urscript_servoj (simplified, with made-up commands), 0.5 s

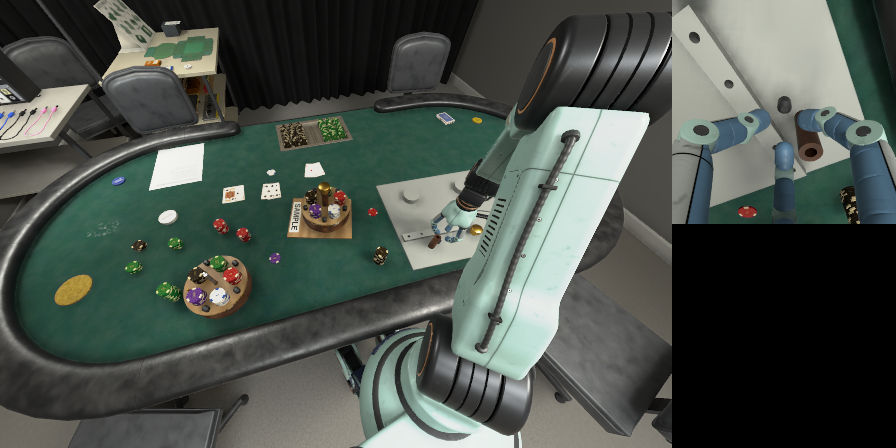R joints 51 28 119 15 29 -173, 243 -330 833, 0 1 -100, -32 95 1, 28, tips 0 -22 147, 19 11 146, -19 11 146. Torso joints 241. Base. Camera 39 179 1477, 51 -25 -83, -44 -90 0
servoj([0.8827, 0.4849, 2.0755, 0.2704, 0.4989, -3.0123])
rq_move(205)
set_thumb([0.000, -0.022, 0.147])
set_index([0.019, 0.011, 0.146])
set_middle([-0.019, 0.011, 0.146])
set_torso([0.241])
set_base([0.000, 0.000, 0.0000])

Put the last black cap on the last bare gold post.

servoj([0.8775, 0.5119, 2.0764, 0.2803, 0.4685, -3.0201])
set_thumb([0.000, -0.021, 0.147])
set_base([0.000, 0.000, 0.0002])
